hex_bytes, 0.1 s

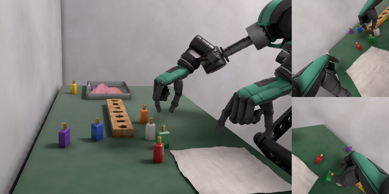R 72 239 827, -6 100 -5, -94 -7 -32, 13, tips 15 27 124, 16 67 125, 6 44 74, -10 40 66, -22 39 60. L 230 216 593, -9 100 1, 100 9 0, 71, tips 15 12 123, 15 -106 124, 6 -44 75, -10 -40 66, -22 -39 60. Base. Camera 370, 1 24 97, 100 -5 0

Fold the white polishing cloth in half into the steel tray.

8277BC81280C808801D4C8007CF8007F58308008008008008008008008008008008028108217FC8097C656D8007B280D80085380D800800800800800800800800800800800800
